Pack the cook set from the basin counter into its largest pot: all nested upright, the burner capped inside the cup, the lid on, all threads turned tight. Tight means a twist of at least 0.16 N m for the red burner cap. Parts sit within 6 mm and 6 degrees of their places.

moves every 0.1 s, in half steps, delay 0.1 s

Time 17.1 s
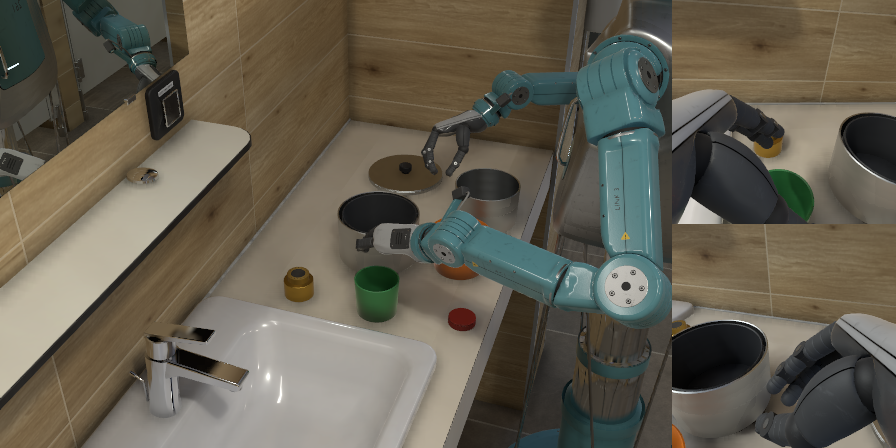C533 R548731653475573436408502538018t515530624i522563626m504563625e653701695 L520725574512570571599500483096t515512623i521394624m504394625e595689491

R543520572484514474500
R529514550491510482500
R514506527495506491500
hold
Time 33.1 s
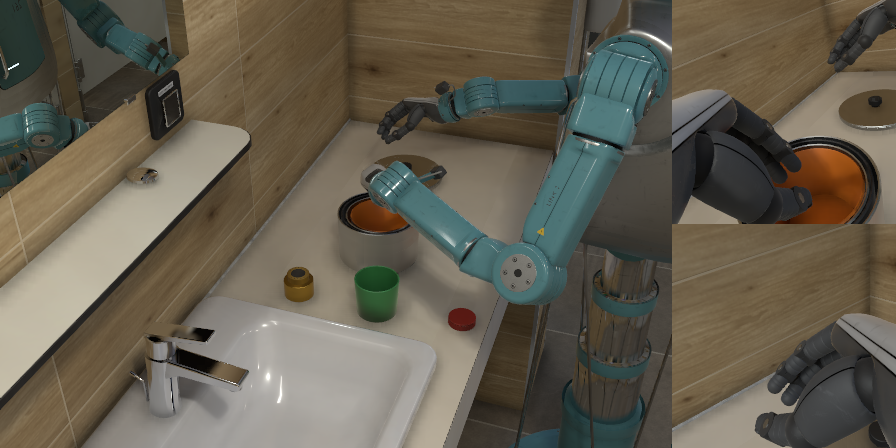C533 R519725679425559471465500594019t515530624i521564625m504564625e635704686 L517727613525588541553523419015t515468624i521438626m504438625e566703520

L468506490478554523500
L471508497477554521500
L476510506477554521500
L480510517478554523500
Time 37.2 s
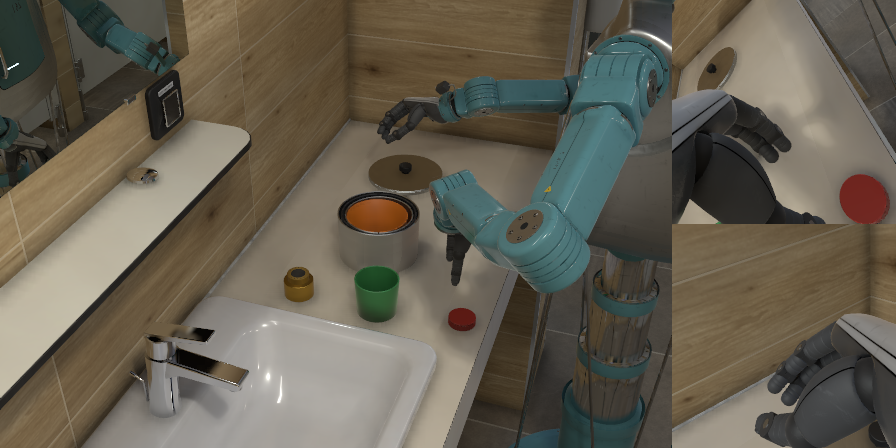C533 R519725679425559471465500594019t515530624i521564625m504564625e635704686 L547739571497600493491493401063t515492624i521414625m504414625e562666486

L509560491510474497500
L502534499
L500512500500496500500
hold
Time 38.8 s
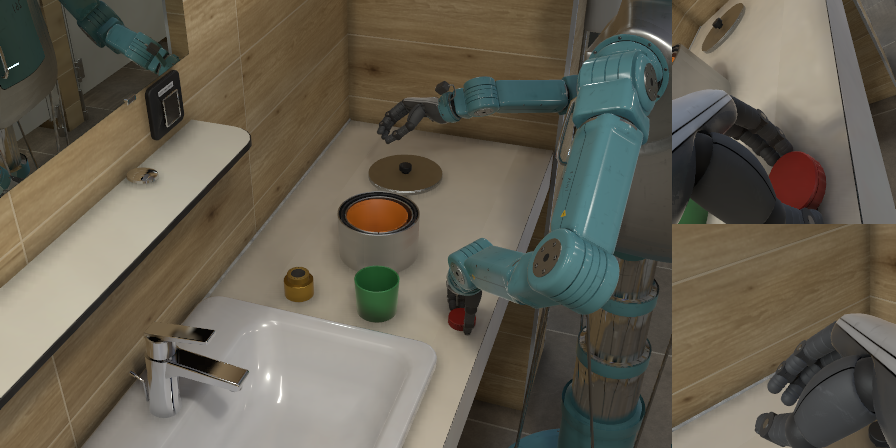C533 R519725679425559471465500594019t515530624i521564625m504564625e635703686 L550762569500600500511500401052t515487624i521420625m504419625e572677487

Lt500496500i500505500m500505500
Lt500501500i500499500m500505500
Lt500494500i500503500m500501500
Lt501482497i500511499m500504499
Lt502469492i500519496m500508497
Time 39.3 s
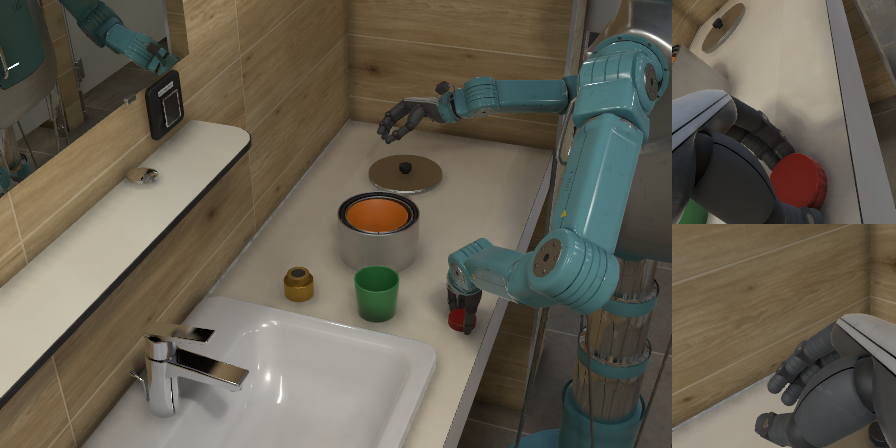C533 R519725679425559471465500594019t515530624i521564625m504564625e635703686 L550762569500600500511500401048t515486625i521423625m504424626e572677487

Lt502468492i500520496m501510497
L500496500t503468491i499522494m501513496
L500476500
L498450501
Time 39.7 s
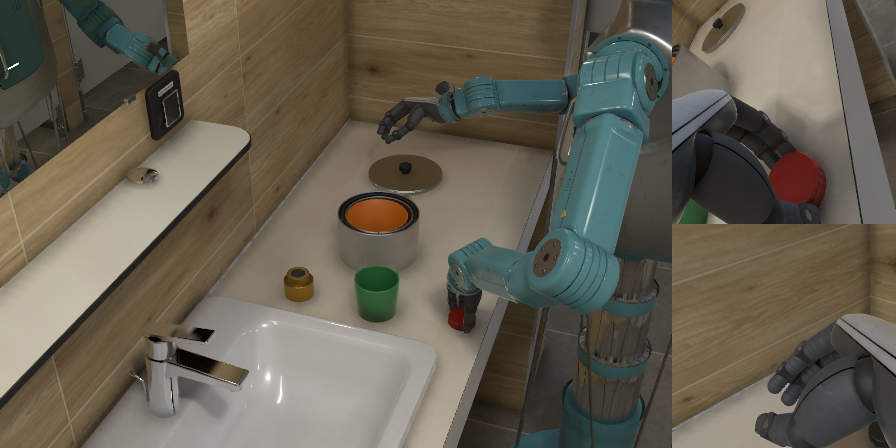C533 R519725679425559471465500594019t515530624i521564625m504564625e635703686 L550762569500600500511500401044t515482624i522424626m504423625e572677487

L494424501500494500500t503468491m500512497
L485412506500488500500
L466428513500474500500
L448452521500458500500
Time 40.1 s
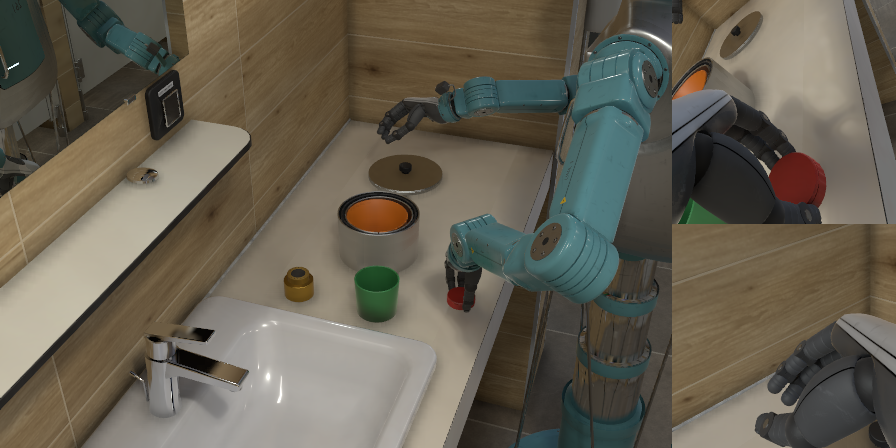C533 R519725679425559471465500594019t515530624i521564625m504564625e635703686 L548748569500600500516500401044t515483625i521425625m503424625e569668484

L440476523500450500500
L437492522500448500500
L437500522500450500500
L438500524501450502500
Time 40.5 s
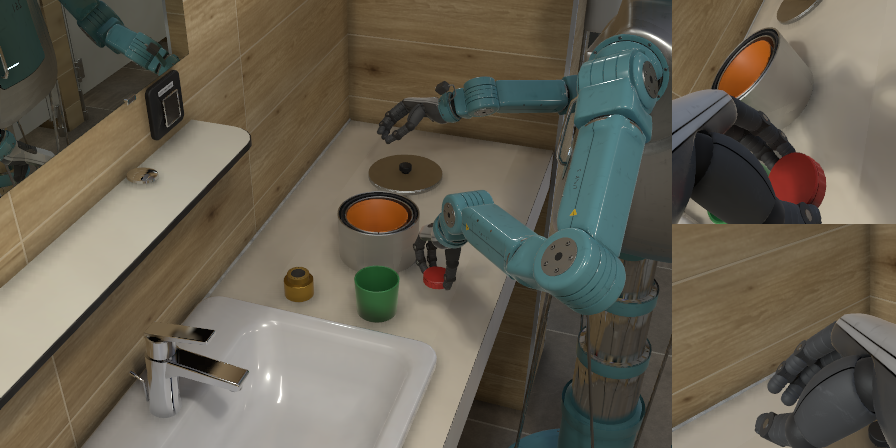C533 R519725679425559471465500594019t515530624i521564625m504564625e635703686 L536741574501600500548499412044t515483625i521425625m503424625e575679487

L438500524501450502500
L438500524498450501500
L438500524498450501500
L438500524501450502500
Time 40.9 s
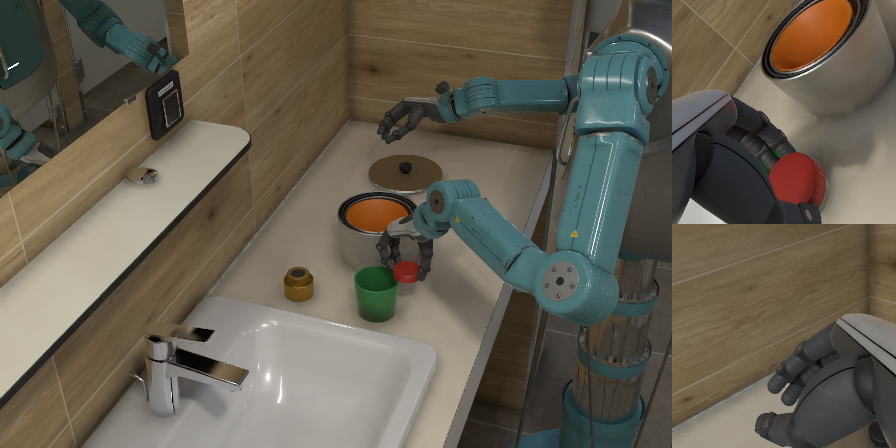C533 R519725679425559471465500594019t515530624i521564625m504564625e635703686 L521741580501600500579499439044t515483625i521425625m503424625e577698504

L439502521501450502500
L439502521498450501500
L438500524498450501500
L438500524498450501500
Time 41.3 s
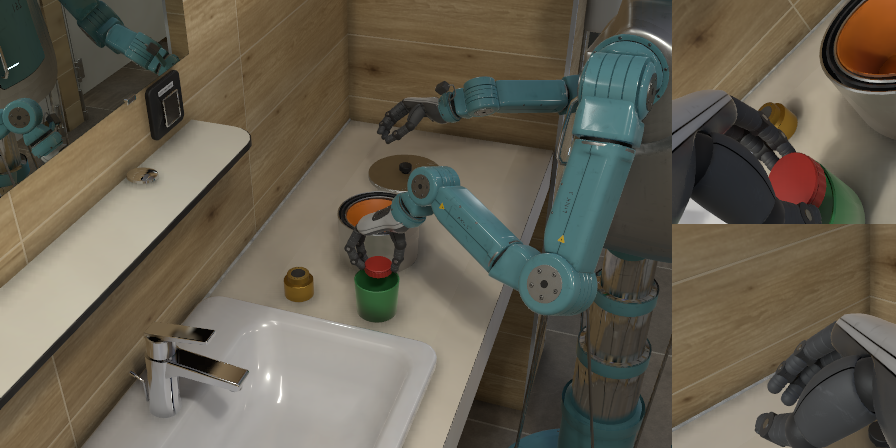C533 R519725679425559471465500594019t515530624i521564625m504564625e635703686 L510741584501600500595499468044t515483625i521425625m503424625e575705518

L439502521498452501500
L438506519499452503500
L438510515499450503500
L437512513498450501500
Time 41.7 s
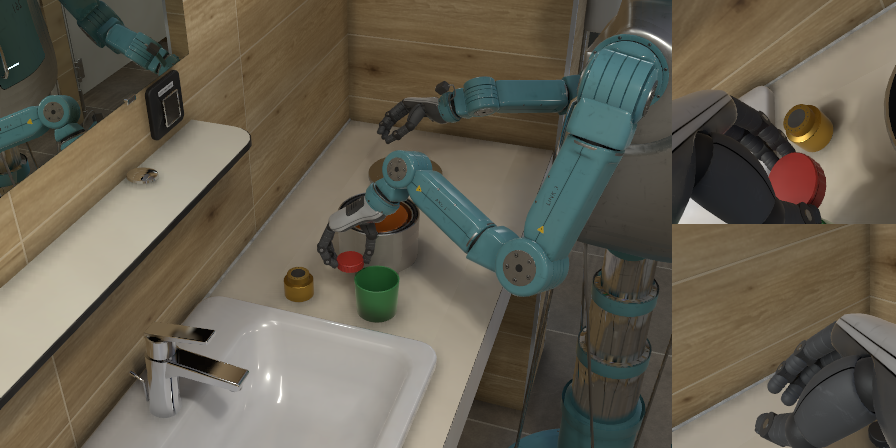C533 R519725679425559471465500594019t515530624i521564625m504564625e635704686 L496742589501600500600499505044t515483625i521425625m503424625e569709537

L436514511500450500500e455482573
L438516510501452502500e442470558
L438516508499452503500e435460548
L442514506498456501500e440456550
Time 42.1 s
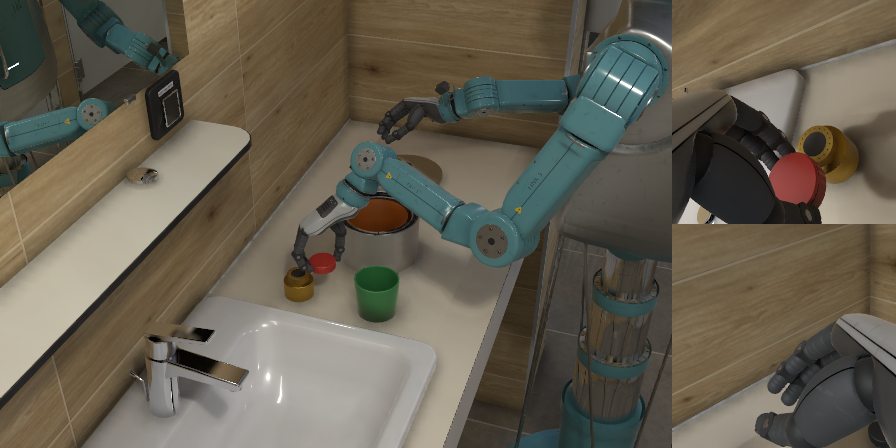C533 R519725679425559471465500594019t515530624i521564625m504564625e635704686 L483745591501600501591499541044t515483625i521425625m503424625e560705552

L455512505498466501500
L471508504501476502500
L486504503501488502500
hold
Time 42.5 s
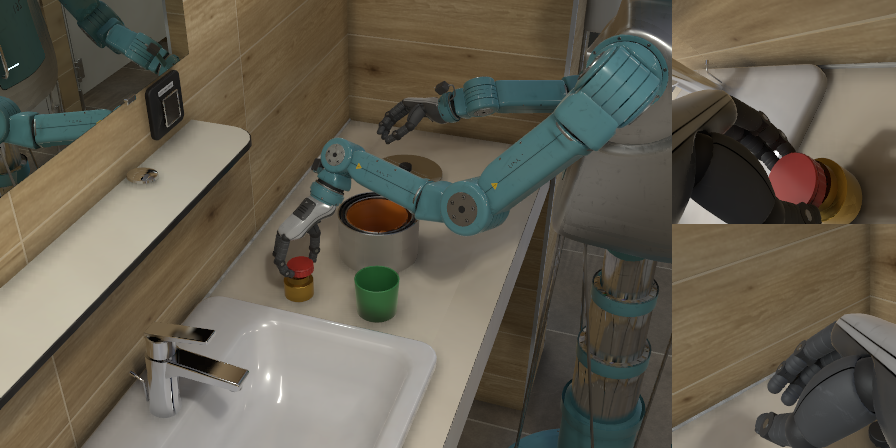C533 R519725679425559471465500594019t515530624i521564625m504564625e635704686 L473748593501600500577499563044t515483625i521425625m503424625e550697562

L500500500500500500500
hold
hold
L501502502
L501506502503500501500
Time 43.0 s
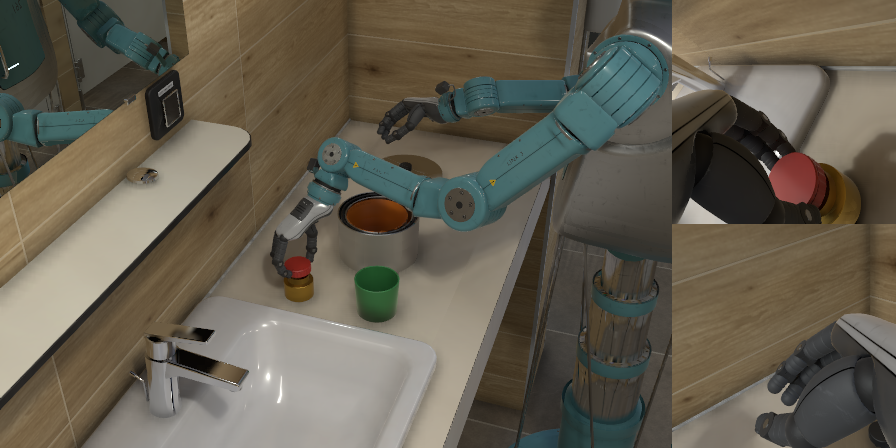C533 R519725679425559471465500594019t515530624i521564625m504564625e635704686 L473748593500600500576500565044t515483625i521425625m503424625e550696563

L499510503
L500512500
L500512500
L500512500
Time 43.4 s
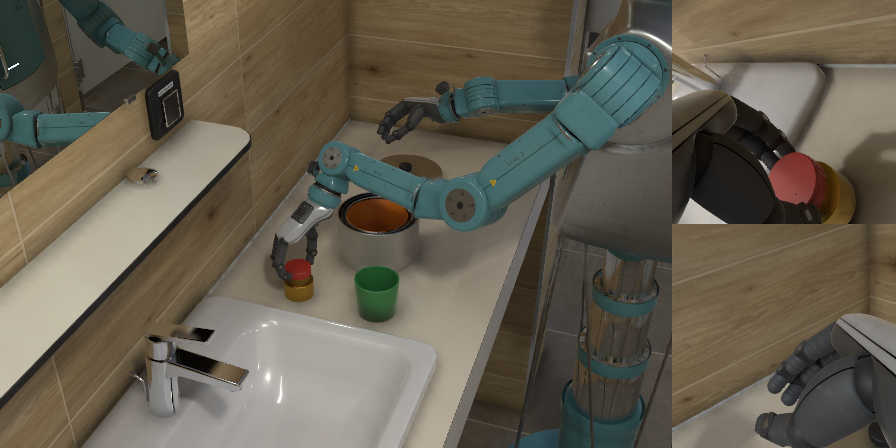C533 R519725679425559471465500594019t515530624i521564625m504564625e635704686 L473750593500600501576499565044t515483625i521425625m503424625e550697563

L500510500
L500510500500506500500
L500508500500542500500
L502504499500582500500
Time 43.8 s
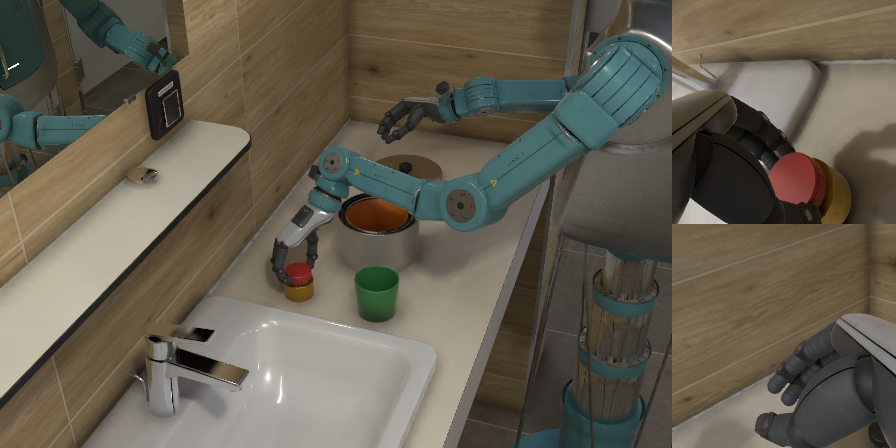C533 R519725679425559471465500594019t515530624i521564625m504564625e635704686 L472752593500600501580499561044t515483625i521425625m503424625e550697563

L504504498500602500500
L504506498500604500500e501502398
L504506498500604500500
L504504498501604497500
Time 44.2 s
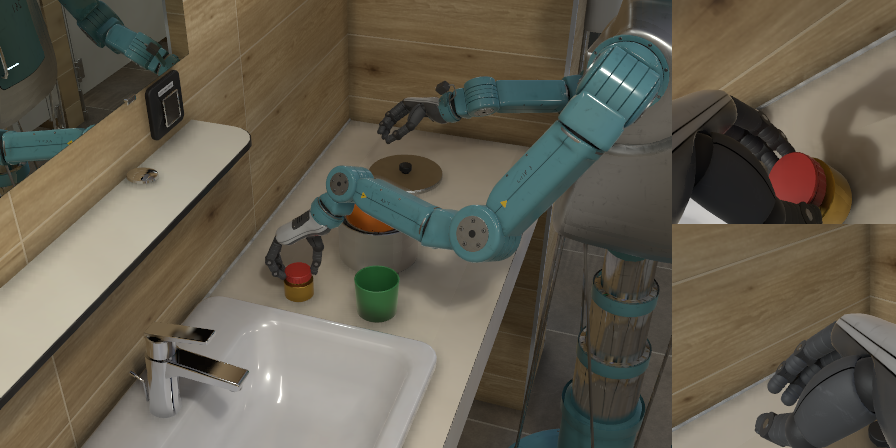C533 R520725679425559471465500594019t515530624i521564625m504564625e635704686 L473752593500600501600500493043t516483625i521425625m503424625e552700545

L504504498501600497500
L503506496502596499500
L503506496502592499500
L502506495499588498500
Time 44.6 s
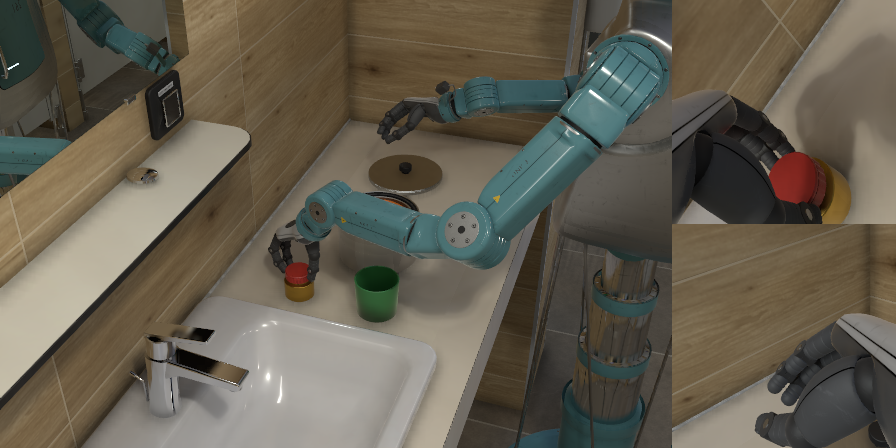C533 R519725679425559471465500594019t515530624i521564625m504564625e635704686 L473752593501600500570499429043t516483625i521425625m503424625e546693532

L500506496500574500500
L501504497502542499500
hold
hold
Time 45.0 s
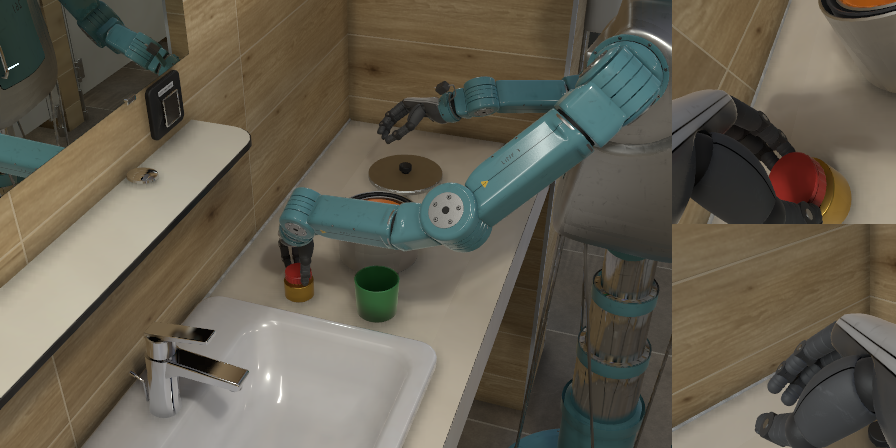C533 R519725679425559471465500594019t515530624i521564625m504564625e635704686 L473752593501600500535500406043t516483625i521425625m503424625e539687536

hold
R518506486499496503500t500495500i500505500m500505500 L502478499
R538514469497492506500t500489500i500510500m500510500 L502448499
R560520450494486510500t500484500i500515500m500515500e566516501 L501416502
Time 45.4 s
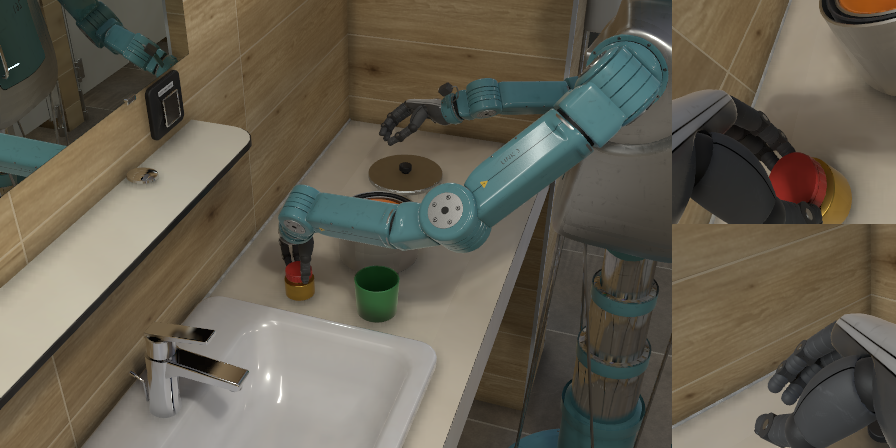C533 R522726677424558470463500593023t515528624i521566625m504566625e637704686 L473749593502600500535499406043t516483625i521425625m503424625e539687536

R576524438493480513500t500482500i500517500m500517500e581514503 L507398505500498500500
R585528430491478514500t500485500i500515500m500515500e590512495 L519394515500494500500t501467491m502511498e492470459
R587530429491476514500 L534400525500490500500
R581534435491476514500 L553418540500484500500
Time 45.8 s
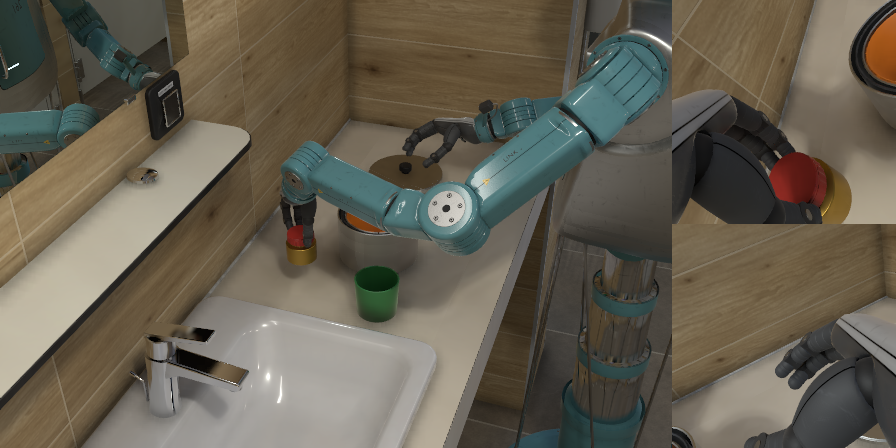C533 R538731663425549456450501587061t515509625i521585625m504585625e653707685 L476728595501600500538499408044t515483625i521425625m504424625e538682528

R570538443491476514500 L569440554500478500500
R546538462491478514500 L581466564502474499500
R524538481494482510500 L585482568502472499500
R510524493496490505500 L588494569501472497500
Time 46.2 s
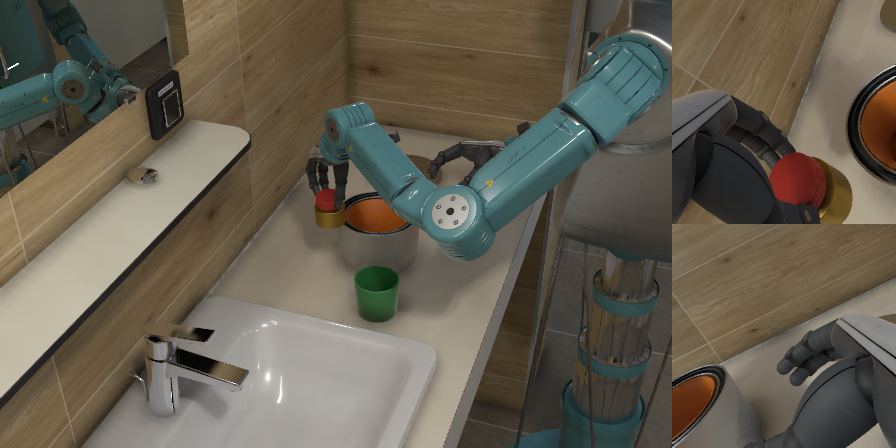C533 R551738652429539442437500577066t515506624i521588625m504588625e668709680 L492717606501600500553500415044t514483624i522425625m504424626e539682524

R502508499 L588498569500472500500
R501502502 L590500568500472500500
L590498568500472500500
R500500500 L590500568500472500500
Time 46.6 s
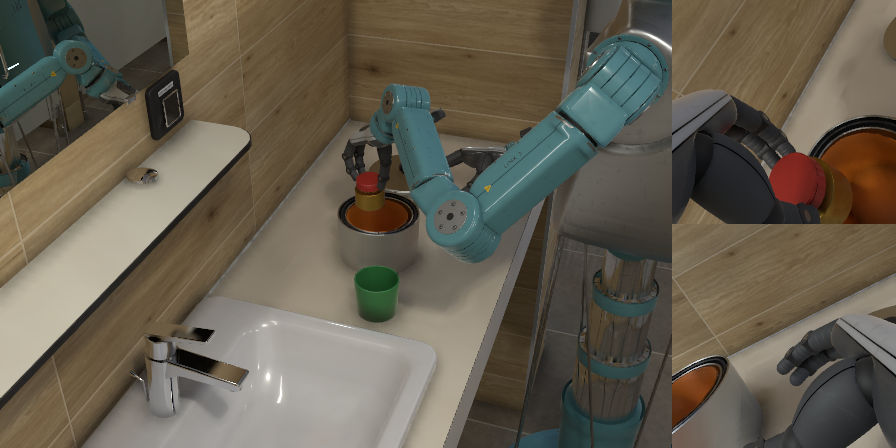C533 R551740651430538439434501575066t515506624i521588625m504588625e669709678 L511717621501600500569499428044t514483624i522425625m504424626e542689533

L588502569500470500500t504468491m501513496
L588508569500470500500
L587518567500468500500
L577540557500466500500
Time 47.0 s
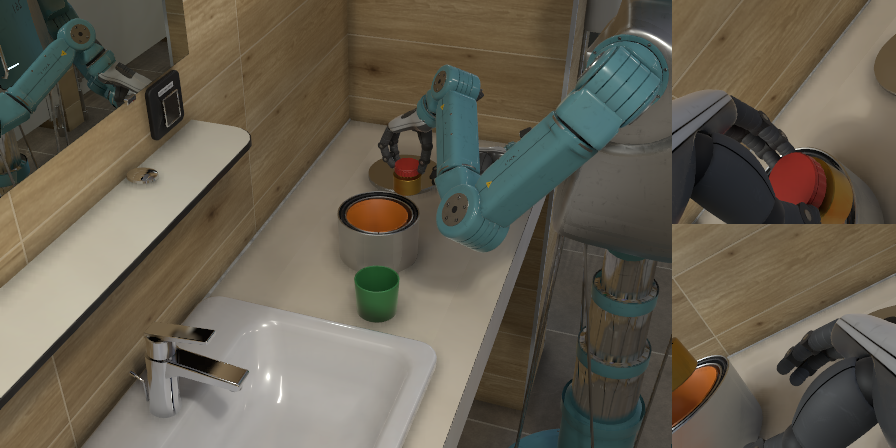C533 R551740651430538439434501576066t515506624i521588625m504588625e669709678 L530718635501600500584500445044t515483625i522425625m505424626e548697551

L563556546500466500500
L537558528500474500500
L515550512500484500500
L504530503500492500500
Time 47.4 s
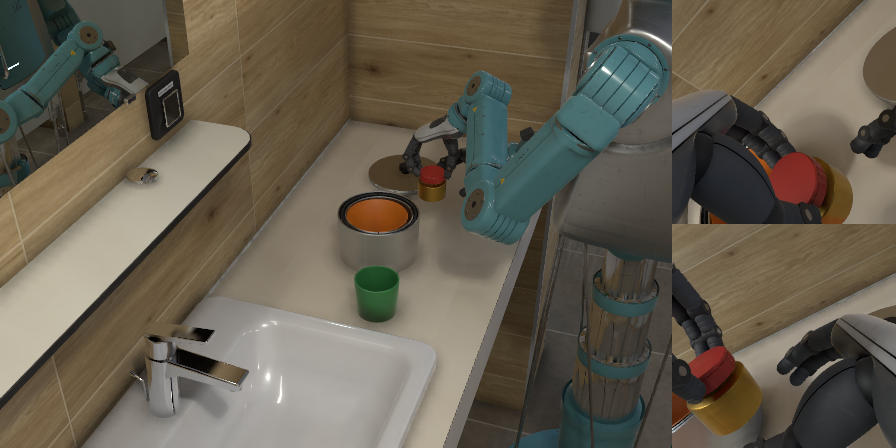C533 R551740651430538439434501576066t515506624i521588625m504588625e669709678 L541729643500600500594500465044t515483625i522425625m505424626e560703564

L500510500
hold
hold
R488500490
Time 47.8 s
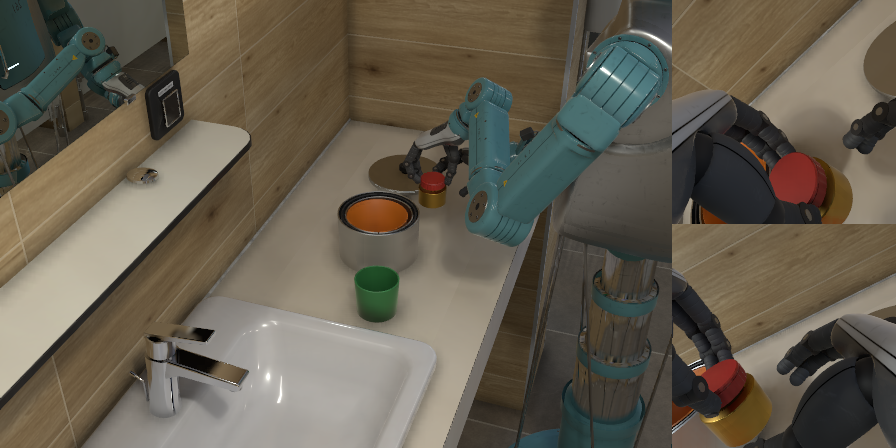C533 R551740651430538439434501575066t515506624i521588625m504588625e669709678 L542731643500600500594500467044t515483625i522425625m505424626e561704564

R478502480e475508491
R471502475e468510487 Lt504467491i498521495
R468500474e469510485 Le493496499
R474500475e472508485
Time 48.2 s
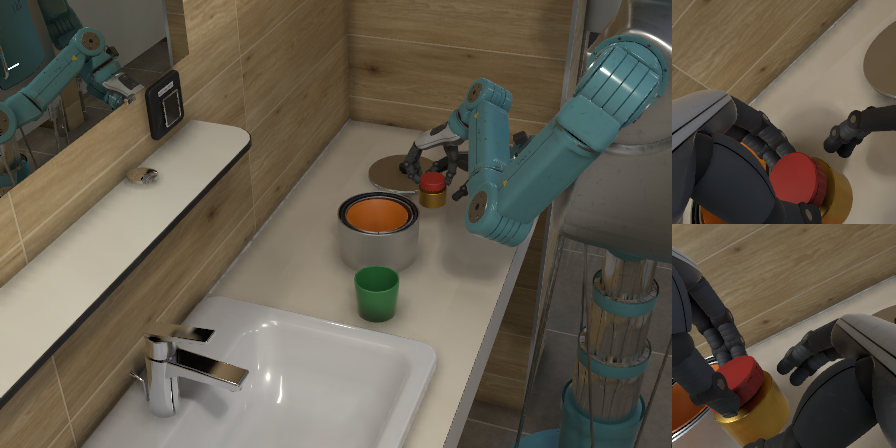C533 R546740647430538439434501575066t515506624i521588625m504588625e665710677 L542731643501600500594499467044t516483625i521425625m505424625e561704564

R479500482e477504487
R487500489e487502493
Re496500497
hold
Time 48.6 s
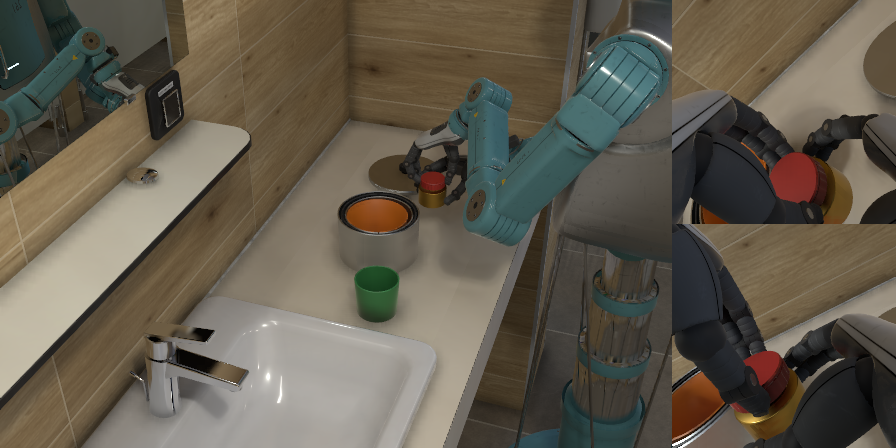C533 R542740644430538439434501575066t515506624i521588625m504588625e661712674 L542731643501600500594500467044t517483625i520424625m505424625e560703564

Rt500503500i500496500m500497500
Rt500505500i500494500m500495500
Rt500505500
Rt500505500i500495500m500495500
Rt500504500i500495500m500495500
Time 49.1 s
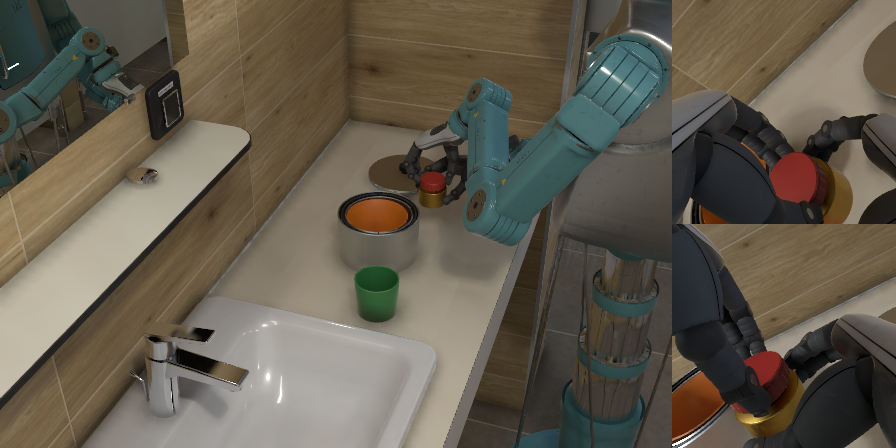C533 R542740644430538439434501575058t515510624i521583625m504584625e660712674 L542731643501600500594499467044t517483625i520425625m505424625e561704564

Rt500504500i500499500m500495500 Lt501467491m500512497
Rt500505500i500497500m500499500
Rt501517498i499489499m500495499
Rt502529494i499481497m500491498
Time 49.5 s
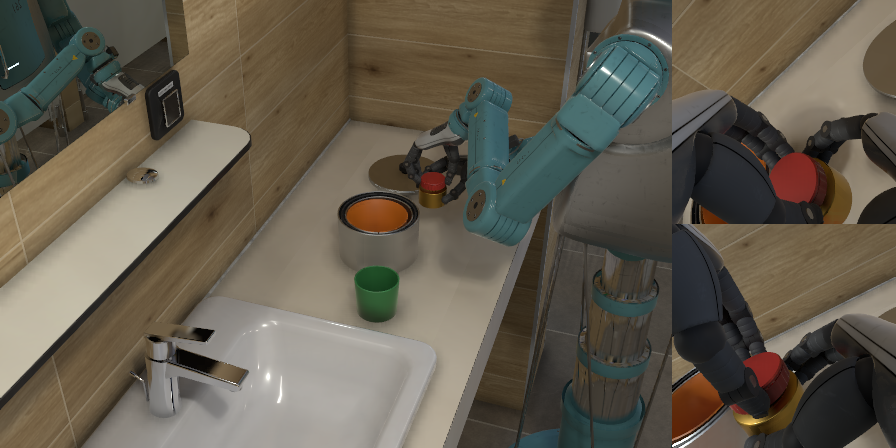C533 R542740644430538439434501575054t515512625i521581625m504582626e660712674 L542731643501600500594499467044t517483625i520425625m504424625e561704564

Rt502531493i499479497m500489498
Rt503532492i499478496m501487497
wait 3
Lt500467491i500521495
L500500500500508500500
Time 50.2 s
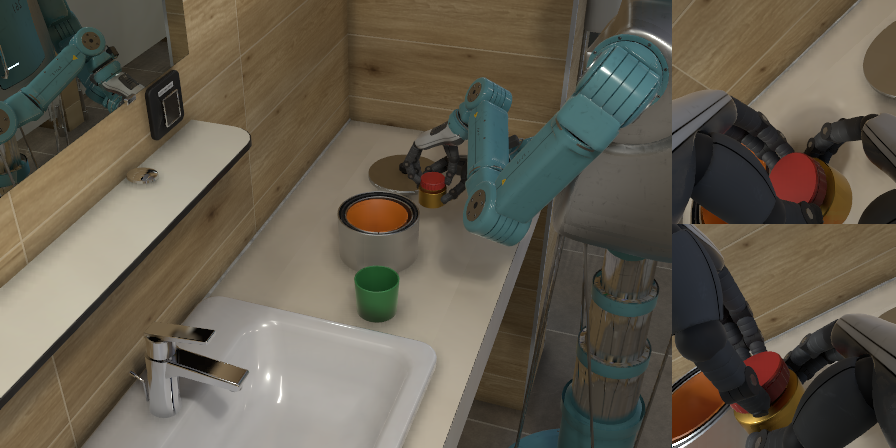C533 R542740644430538439434500575051t515514624i521580625m504581625e660712674 L542731643501600500594499467044t516483625i520424625m504424625e561703564

L500500500500544500500
L500500500500582500500
L502500499501602502500
L502500499500608500500
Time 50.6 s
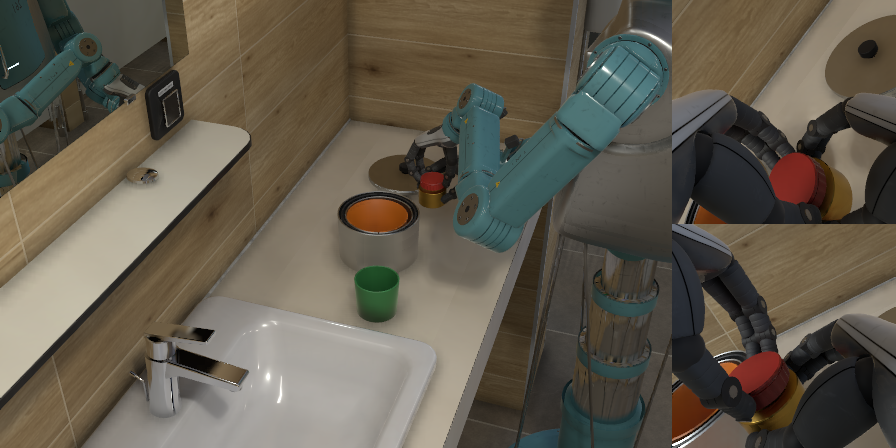C533 R542740644430538439435500576051t515515624i521580625m504581625e660712674 L542732643501600499574499432044t515483625i521425625m504424626e556702558

L502500499500608500500e431444450
L502500499502608499500
L501500497501606497500
L499500498501606497500
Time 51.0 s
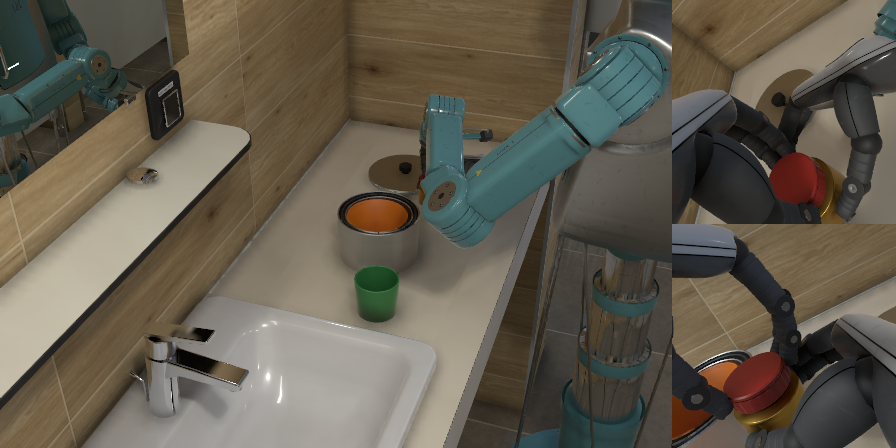C533 R542741644430538439435501576051t515514624i521580625m504581625e660712674 L542732643499600499504499400044t515483625i521425625m504424626e542691548

L499500498501608497500
L499500498501608497500
L500500500501608497500
L500500500500608500500
